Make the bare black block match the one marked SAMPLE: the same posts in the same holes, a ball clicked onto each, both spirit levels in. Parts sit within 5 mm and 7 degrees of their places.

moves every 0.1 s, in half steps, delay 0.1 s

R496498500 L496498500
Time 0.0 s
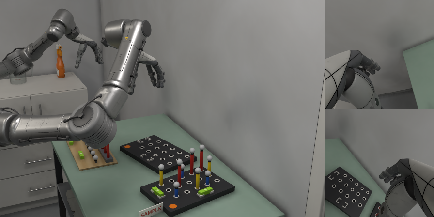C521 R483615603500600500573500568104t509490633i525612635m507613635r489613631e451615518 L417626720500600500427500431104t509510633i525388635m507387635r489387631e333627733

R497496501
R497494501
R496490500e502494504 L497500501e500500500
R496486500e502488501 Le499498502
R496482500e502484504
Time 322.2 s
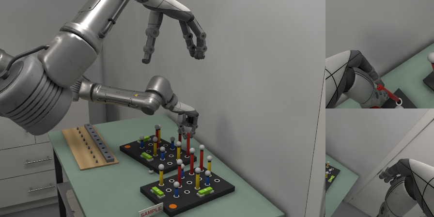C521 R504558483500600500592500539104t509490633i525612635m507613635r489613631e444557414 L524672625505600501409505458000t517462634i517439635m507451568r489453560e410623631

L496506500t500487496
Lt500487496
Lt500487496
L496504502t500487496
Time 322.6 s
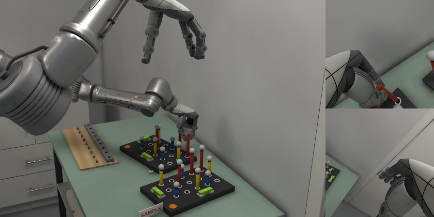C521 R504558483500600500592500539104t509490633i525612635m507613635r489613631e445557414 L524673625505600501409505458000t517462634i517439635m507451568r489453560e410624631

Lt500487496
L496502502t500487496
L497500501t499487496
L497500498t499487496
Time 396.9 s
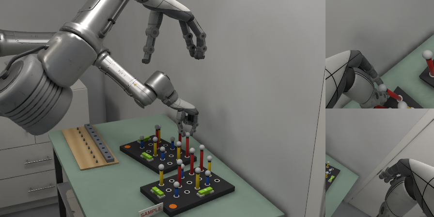C521 R504558483500600500592500539104t509490633i525612635m507613635r489613631e445557413 L523669625500600500405500468005t516463634i517433635m507452568r489453560e418585640

L497498501t501489496
Lt501489497
Lt501488497i502511497
hold
hold
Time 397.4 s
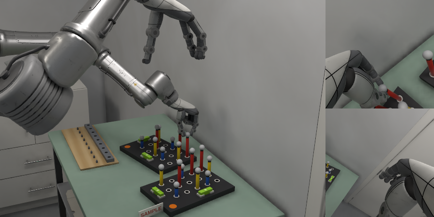C521 R504558483500600500592500539104t509490633i525612635m507613635r489613631e445557413 L523669625500600500405500468005t516464634i517434635m507452568r489453560e418585640

hold
L497498501
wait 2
Lt501491497i501509497
L496500500t500497499i500503499
L496504500t500501500i500499500
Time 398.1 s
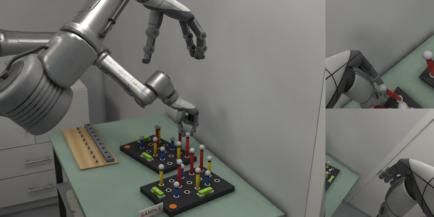C521 R504558483500600500592500539104t509490633i525612635m507613635r489613631e444557413 L523669625500600500405500468005t516463634i517433635m507452568r489453560e418584640

hold
L495502501t500501500i500499500
Lt500501500
Lt500503500i500497500
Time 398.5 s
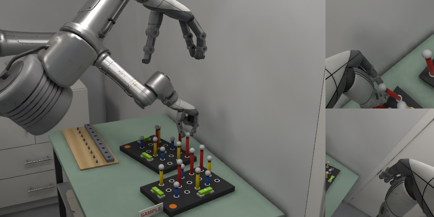C521 R504558483500600500592500539104t509490633i525612635m507613635r489613631e444557413 L523669625500600500405500468008t516465634i517431635m507452568r489453560e418585640

Lt499507500i500494500m500501503r500502503
Li500495500m500500505r500503507
Li499498500m500500506r500503507
L497494501m500500507r500501506
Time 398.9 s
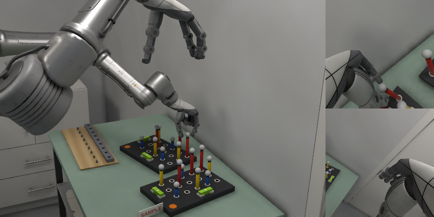C521 R504558483500600500592500539104t509490633i525612635m507613635r489613631e444557413 L523669625500600500405500468016t515471634i517426635m507452572r489456565e418585641

L497478501m500500504r500500504
L496458500r500500503
L491434499m499500502
Re507506504 L483420494r500500501e494444513
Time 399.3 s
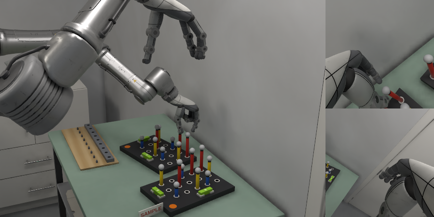C521 R504558483500600500592500539104t509490633i525612635m507613635r489613631e444557413 L523665625500600500405500468017t515472634i516426635m507452576r489456570e418582642

L464422485m500500502
L449436476m500500502
L454458479
L467478485m500500502
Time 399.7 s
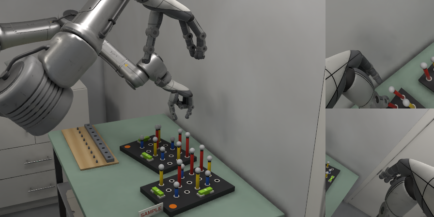C521 R504558483500600500592500539104t509490633i525612635m507613635r489613631e445557413 L516649621501600501405501468017t515472634i516426635m507453579r489456571e414570648

L482492491
hold
L496498502
hold
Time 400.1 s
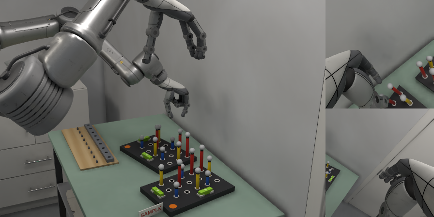C521 R504558483500600500592500539104t509490633i525612635m507613635r489613631e445557414 L513647619500600500405500468017t515472634i516426635m507453580r489456571e412568650

hold
hold
hold
hold
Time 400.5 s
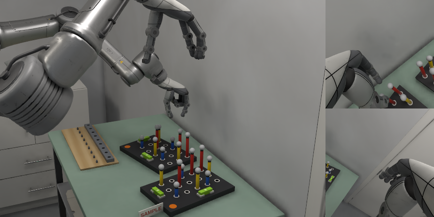C521 R504558483500600500592500539104t509490633i525612635m507613635r489613631e445557413 L513647620500600500405500468017t515472634i516426635m507453580r489456571e412567650

L496498500
hold
hold
hold
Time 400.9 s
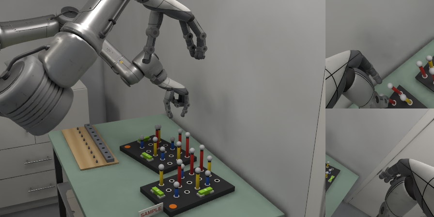C521 R504558483500600500592500539104t509490633i525612635m507613635r489613631e445557413 L513647620500600500405500468017t515472634i516426635m507453580r489456571e412567650

hold
hold
hold
hold
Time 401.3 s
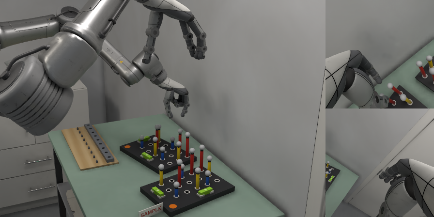C521 R504558483500600500592500539104t509490633i525612635m507613635r489613631e445557413 L513647620500600500405500468017t515472634i516426635m507453580r489456571e412567650

done
